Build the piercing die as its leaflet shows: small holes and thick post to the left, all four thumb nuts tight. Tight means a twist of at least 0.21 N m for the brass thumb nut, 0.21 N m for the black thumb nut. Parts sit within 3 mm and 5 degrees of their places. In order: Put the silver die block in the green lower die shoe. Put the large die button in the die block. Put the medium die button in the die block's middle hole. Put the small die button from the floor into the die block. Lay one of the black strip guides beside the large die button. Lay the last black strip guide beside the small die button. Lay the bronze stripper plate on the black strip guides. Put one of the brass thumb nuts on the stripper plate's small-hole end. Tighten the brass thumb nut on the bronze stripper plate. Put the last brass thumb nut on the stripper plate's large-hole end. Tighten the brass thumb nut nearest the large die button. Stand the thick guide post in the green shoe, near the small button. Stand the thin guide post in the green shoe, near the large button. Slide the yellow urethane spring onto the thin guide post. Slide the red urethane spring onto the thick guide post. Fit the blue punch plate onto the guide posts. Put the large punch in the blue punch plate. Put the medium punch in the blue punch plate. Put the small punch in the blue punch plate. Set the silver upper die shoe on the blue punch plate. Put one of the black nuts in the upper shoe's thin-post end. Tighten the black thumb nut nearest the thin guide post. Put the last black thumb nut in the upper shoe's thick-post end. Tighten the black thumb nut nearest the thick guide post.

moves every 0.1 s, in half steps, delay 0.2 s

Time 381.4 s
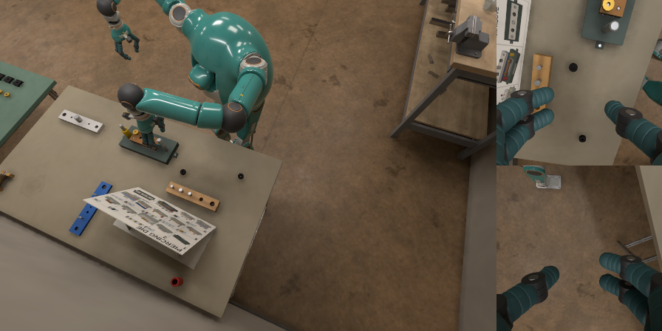C567 R360733501500600500432500427038t500472646i512527647m488527647e372676574 L419710368501600500525500597048t500533646i512468647m488468646e489672362

B477536479
B476537479
B476537478
B475538478
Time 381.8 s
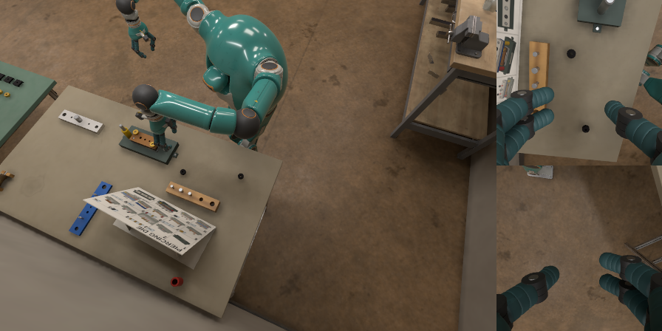C567 R379733503500600500428500431038t500472646i512527647m488527647e396676575 L430711367501600500532500595048t500533646i512468647m488468646e499672356

B475539478
B475540478
B475540477
B474540476
